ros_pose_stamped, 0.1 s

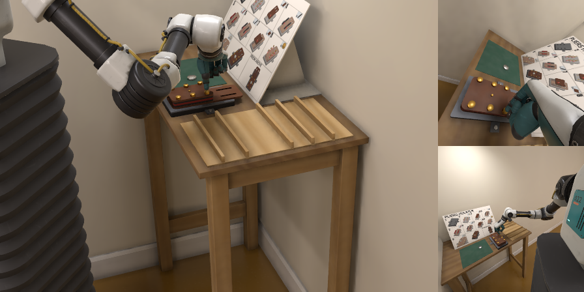R 424 -375 59, 1 1 -100, 92 40 1, 0, tips 21 44 80, 17 47 124, 6 44 74, -10 40 66, -22 39 60. Base. Camera -1104 -1148 851, 78 38 -50, 42 -91 -4
pose: {position: {x: 0.4237, y: -0.3747, z: 0.0585}, orientation: {x: 0.546, y: 0.838, z: 0.004, w: 0.001}}
gripper: {position: 0.0000}
thumb: {thumb_x: 0.0213, thumb_y: 0.0441, thumb_z: 0.0802}
index: {index_x: 0.0174, index_y: 0.0467, index_z: 0.1238}
middle: {middle_x: 0.0059, middle_y: 0.0438, middle_z: 0.0743}
ring: {ring_x: -0.0097, ring_y: 0.0399, ring_z: 0.0660}
little: {little_x: -0.0220, little_y: 0.0385, little_z: 0.0598}
base: {forward: 0.0000, left: 0.0000, turn_left: 0.000}

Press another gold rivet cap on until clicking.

pose: {position: {x: 0.4199, y: -0.3761, z: 0.0466}, orientation: {x: 0.547, y: 0.837, z: 0.002, w: 0.000}}
thumb: {thumb_x: 0.0213, thumb_y: 0.0441, thumb_z: 0.0799}
index: {index_x: 0.0173, index_y: 0.0462, index_z: 0.1241}
middle: {middle_x: 0.0059, middle_y: 0.0439, middle_z: 0.0745}
ring: {ring_x: -0.0097, ring_y: 0.0399, ring_z: 0.0659}
little: {little_x: -0.0220, little_y: 0.0385, little_z: 0.0597}
base: {forward: -0.0001, left: 0.0000, turn_left: 0.000}
